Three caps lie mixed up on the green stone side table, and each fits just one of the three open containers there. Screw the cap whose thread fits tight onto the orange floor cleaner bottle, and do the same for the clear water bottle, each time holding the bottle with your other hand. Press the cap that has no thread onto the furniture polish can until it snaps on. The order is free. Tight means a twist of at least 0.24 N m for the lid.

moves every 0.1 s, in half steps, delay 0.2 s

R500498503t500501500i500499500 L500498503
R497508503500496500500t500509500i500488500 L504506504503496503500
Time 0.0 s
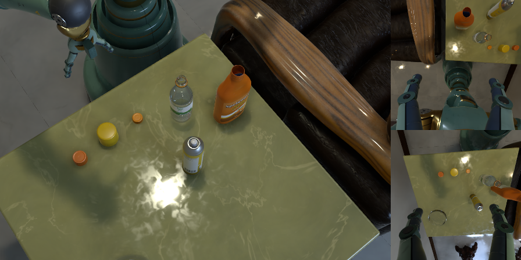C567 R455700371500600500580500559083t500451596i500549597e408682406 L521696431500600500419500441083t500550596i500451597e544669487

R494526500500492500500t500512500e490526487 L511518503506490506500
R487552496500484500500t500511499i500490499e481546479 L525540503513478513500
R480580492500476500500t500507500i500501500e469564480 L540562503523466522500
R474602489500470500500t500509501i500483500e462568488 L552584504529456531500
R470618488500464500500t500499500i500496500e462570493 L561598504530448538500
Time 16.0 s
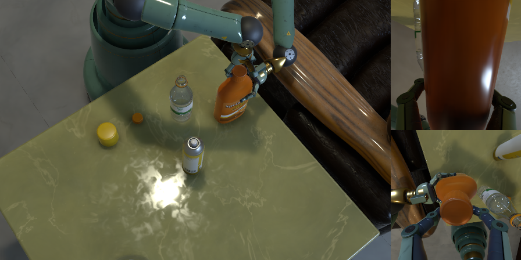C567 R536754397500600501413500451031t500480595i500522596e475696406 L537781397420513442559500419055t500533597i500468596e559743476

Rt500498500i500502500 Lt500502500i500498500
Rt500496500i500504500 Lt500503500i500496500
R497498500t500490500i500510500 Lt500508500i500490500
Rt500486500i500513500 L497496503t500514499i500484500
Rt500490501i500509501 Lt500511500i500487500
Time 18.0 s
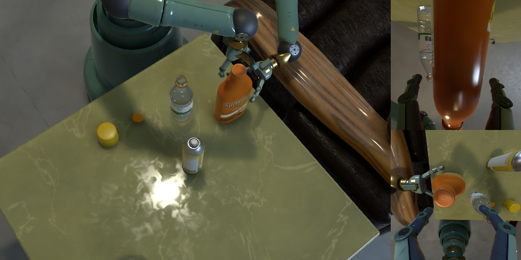C567 R530743393500600500430500428060t500464597i500535597e469691404 L542781401421514441560500420083t500550596i500451597e561743479

R425506465500400500500 L505496572504480496500
R432514472500408500500 L451500558506470494500
R438522478500416500500 L418504546506464494500
R443528486500426500500 L414504533506464494500
R449534492500434500500e457520486 L418504523506466494500
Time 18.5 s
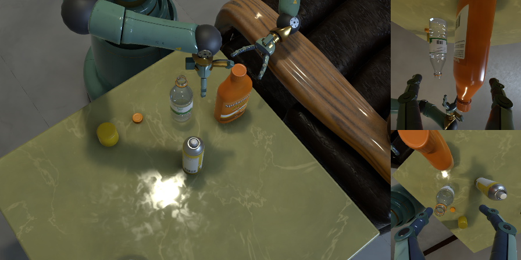C567 R511745384500600500513500401060t500464597i500535597e450693395 L543780417433519428574500432083t500550596i500451597e568737499

R452538495500438500500e465522488 L422506516507468496500
R453542499500440500500e463524489 L425506508510470496500
R455546503500444500500e467526490 L428506496510470496500
R456550505500446500500e469526492 L432508489510468496500
R456554507500444500500 L433506485508464497500
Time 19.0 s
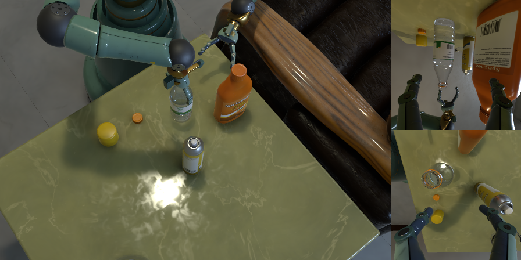C567 R498756382500600500567500425060t500464597i500535597e438699391 L523782422459527413590500457083t500550596i500451597e564749515

R446574512500434500500 L428508474508460497500
R437598519500422500500 L423508461511456497500e381602450
R431610522500414500500 L439504465510464499500e401570450
R432610523500414500500e455562500 L460502478506478500500
R438602523500420500500e463566503 L480502492503490500500
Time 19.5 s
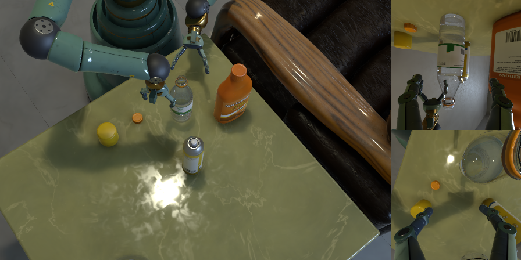C567 R484777385500600500598500479060t500464597i500535597e427708389 L504784414491535407600500491083t500550596i500451597e538777512

R444592520500428500500e469558506
R459566516500446500500e477540506
R473540510500466500500e486528506
R486518506500484500500
R496506504
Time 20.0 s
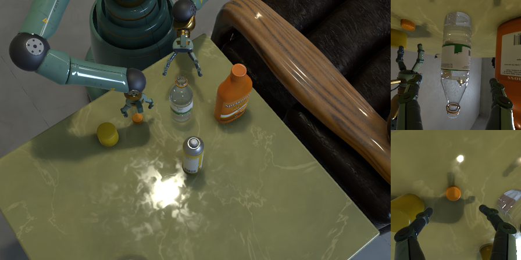C567 R469800390500600500591500540060t500464597i500535597e417723391 L501784412498537407600500498083t500550596i500451597e529783507

hold
hold
hold
hold
R501496501
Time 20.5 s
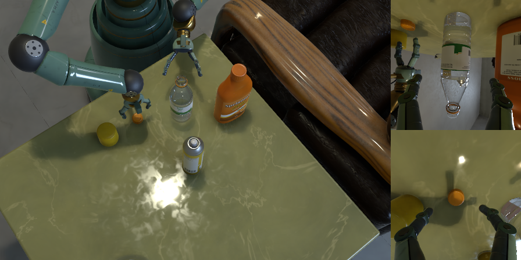C567 R468802390500600500590500544060t500464597i500535597e415725391 L501785412498537407600500497083t500550596i500451597e529782508

R503496503
hold
R501498501
hold
hold
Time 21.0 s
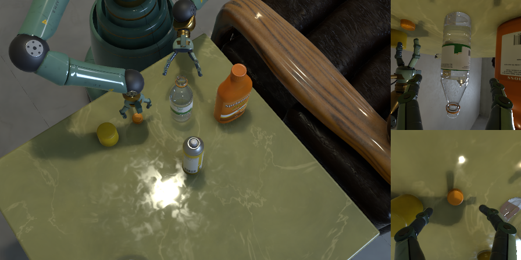C567 R469802390500600500590500544060t500464597i500535597e416724391 L501785412498537407600500497083t500550596i500451597e529782508

R500508503t500505500i500495500 L499500493
R499520501 L498500482
R499534501i500495500 L498502465
R499542501499498499500i500495500 L500504452
R499536501t500501500 L500504446
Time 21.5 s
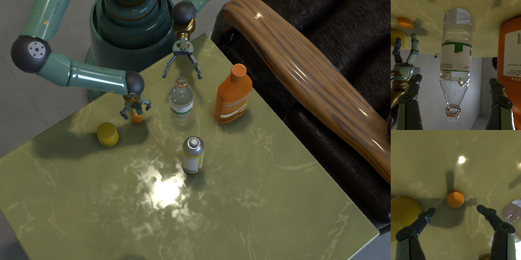C567 R469805390500600500590500544052t500468597i500532597e416726391 L501785409498537407600500498083t500550596i500451597e529782506

R500524503t500497500i500499500 L498504448500498500500
R500512503t500508499i500485498 L498502462
Rt500503500i500499500 L500500477
Rt500510499i500487498 L500500489
Rt500499500i500506501
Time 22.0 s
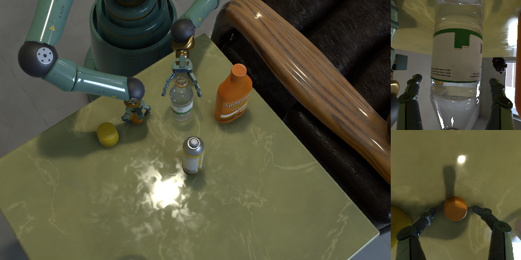C567 R469812390500600500589500545040t500472596i500523596e419730391 L501786396499537407600500498083t500550596i500451597e526782494

hold
hold
hold
Rt500505500i500495500 Lt500495500i500505500
Ri500495500
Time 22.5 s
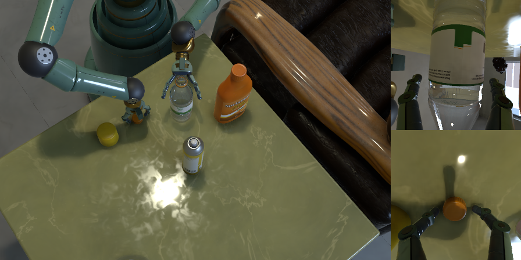C567 R469812390500600500589500545043t500473596i500526597e419730391 L500786395498537407600500498083t500550596i500451597e526782492

Rt500505500i500495500 Lt500495500i500504500
Rt500505500i500495500 Lt500496500i500504500
Rt500505500i500495500 Lt500496500i500504500
Rt500505500i500494500 Li500504500
Rt500501500i500498499 Lt500497500i500504500
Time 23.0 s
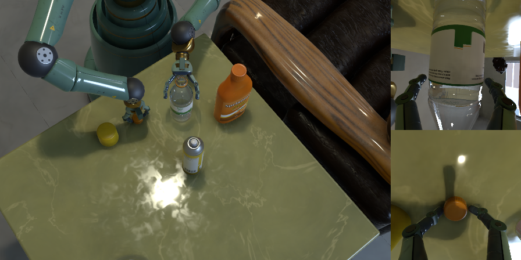C567 R469812390500600500589500545030t500479596i500520597e419730391 L500786395498537407600500498075t500543597i500457597e526782492

Rt500514495i500478491 Li500504500
Rt500527486i500462475 Lt500497500i500504500
Rt500534476i500458461 Lt500497500i500504500
Rt500533477i500459463 Lt500497500i500504500
Rt500533477i500458462 Lt500497500i500504500
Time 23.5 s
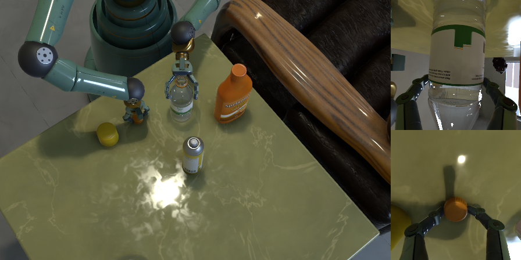C567 R469812390500600500589500545025t500482596i500517596e419730391 L500786395498537407600500498064t500538597i500463597e526782492

Rt500532478 Lt500501500i500501500
Lt500486500i500524498
Lt500470494i500544485
Lt500460487i500553471
R501490501
